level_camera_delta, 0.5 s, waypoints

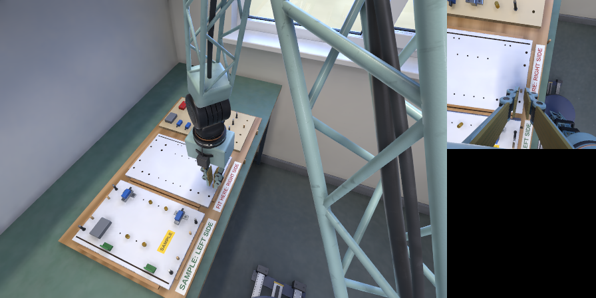R -37 669 399, 0 100 1, 93 0 -38, 15. Camera 750, 0 78 63, 100 0 0

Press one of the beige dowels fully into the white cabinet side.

R500500500500500500485
